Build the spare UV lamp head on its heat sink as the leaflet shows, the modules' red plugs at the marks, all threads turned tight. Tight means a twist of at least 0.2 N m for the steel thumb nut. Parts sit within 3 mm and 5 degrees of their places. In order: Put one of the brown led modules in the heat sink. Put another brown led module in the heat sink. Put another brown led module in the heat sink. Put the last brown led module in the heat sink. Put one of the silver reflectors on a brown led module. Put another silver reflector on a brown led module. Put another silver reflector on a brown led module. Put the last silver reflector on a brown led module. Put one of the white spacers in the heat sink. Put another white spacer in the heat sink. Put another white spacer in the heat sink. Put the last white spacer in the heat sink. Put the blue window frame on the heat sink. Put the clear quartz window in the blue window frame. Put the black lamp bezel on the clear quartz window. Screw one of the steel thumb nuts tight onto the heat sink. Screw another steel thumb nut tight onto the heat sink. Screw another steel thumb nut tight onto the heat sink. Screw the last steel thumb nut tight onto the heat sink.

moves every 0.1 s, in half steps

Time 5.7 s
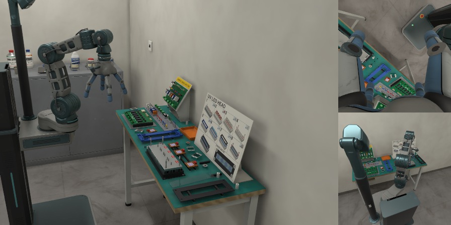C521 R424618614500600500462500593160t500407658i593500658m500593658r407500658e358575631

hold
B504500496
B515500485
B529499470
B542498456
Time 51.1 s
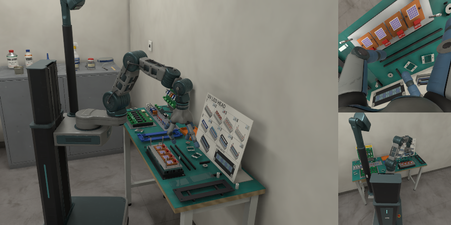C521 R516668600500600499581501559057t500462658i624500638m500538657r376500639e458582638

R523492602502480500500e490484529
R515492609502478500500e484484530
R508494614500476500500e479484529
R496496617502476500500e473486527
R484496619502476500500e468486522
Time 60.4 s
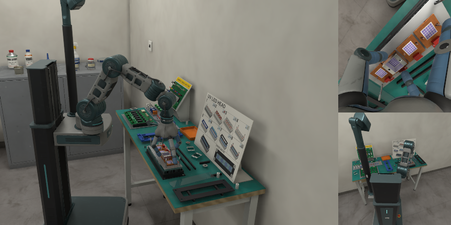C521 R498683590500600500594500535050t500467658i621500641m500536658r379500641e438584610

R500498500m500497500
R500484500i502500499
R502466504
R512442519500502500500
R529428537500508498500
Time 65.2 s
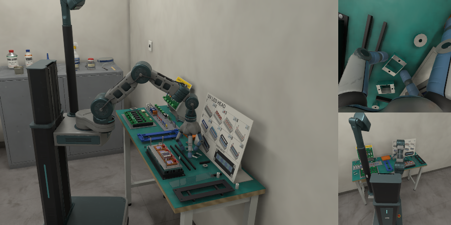C521 R529697630500600500600500497046t500467657i624500638m500532657r376500638e466595630

hold
Rt500505500m500495500
Rt500505500m500495500
Rt500505500m500495500
Rt500501500m500499500
Rt500503498i498500502m500495498r503500502
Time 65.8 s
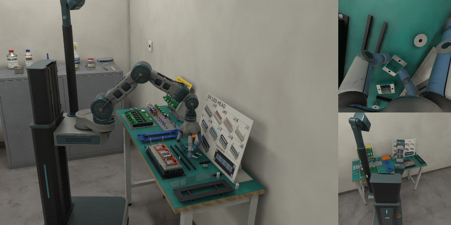C521 R529696630500600500600500496033t500474658i624500638m500526658r376500638e466595630

Ri494500505r506500505
Rt500504499i494500505m500494498r507500506
Rt500504499i495500504
Ri494500505r505500504
Ri494500504r505500504
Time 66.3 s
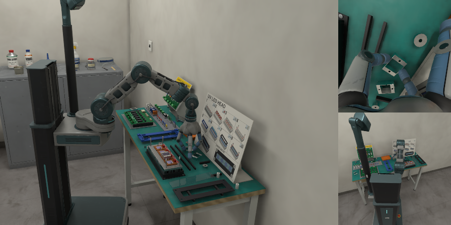C521 R529697630500600500600500496032t500474658i617500644m500526658r383500644e466595630

R500492500
R500480500
R500456498
R498428496500498500500
R492410483500496500500
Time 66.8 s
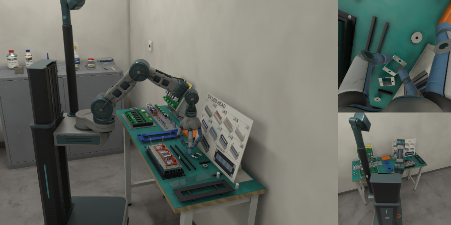C521 R529688629501600500600499497032t500474658i612500647m500526658r387500647e463592630

R481404462500492502500e457474477
R468420435500488502500
R457446413500484500500
R451472399500482500500
R449490395500480502500
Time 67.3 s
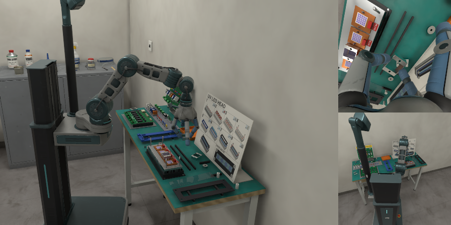C521 R520670612501600500600499509032t500474658i612500647m500526658r387500647e450585621

R447500394500480502500
R447502396498482500500
R447506396498486500500
R451514399500490500500
R462526420500494502500
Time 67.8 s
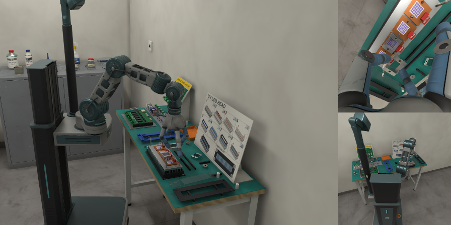C521 R506671584501600500597499524032t500474658i612500647m500526658r387500647e441585609

R479536456
R492532485
R498518498
R500504500
hold
